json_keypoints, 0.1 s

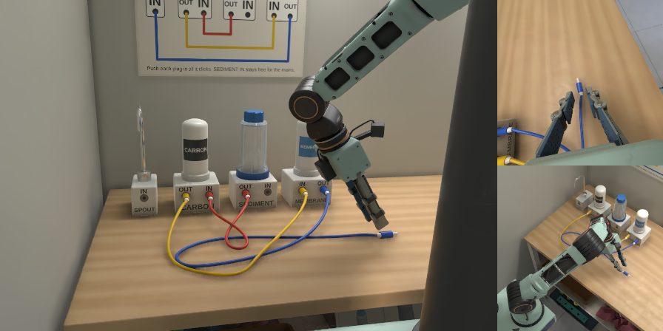R 533 -142 56, 3 -54 -84, -100 -5 -1, 30. Camera -205 260 382, 94 -18 -27, -18 -98 2
{"arm": {"points": [528.9, -77.5, 156.6, 557.8, -141.1, 55.8, 507.8, -143.4, 55.3]}}

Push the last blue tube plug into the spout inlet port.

{"arm": {"points": [529.9, -92.4, 137.5, 557.4, -155.3, 36.3, 510.5, -157.6, 35.9]}}
